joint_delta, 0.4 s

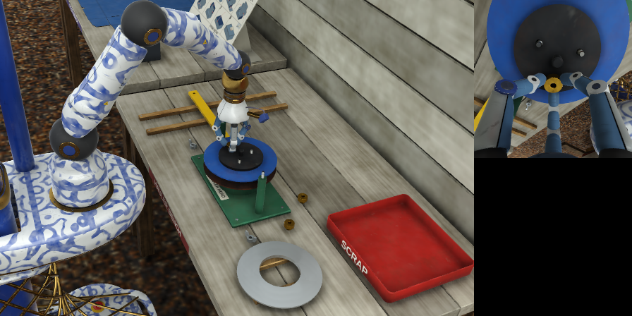R joints 23 26 34 109 -18 51 -172, 489 33 136, 0 0 -100, -98 -20 0, 24, tips 0 -20 147, 18 10 147, -16 11 146. Torso joints 496. Base. Camera -60 -1129 1063, 35 71 -61, 91 -40 6

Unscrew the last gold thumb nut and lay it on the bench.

R491492487497514504717506t500496500i503502500m498501499 B500500500
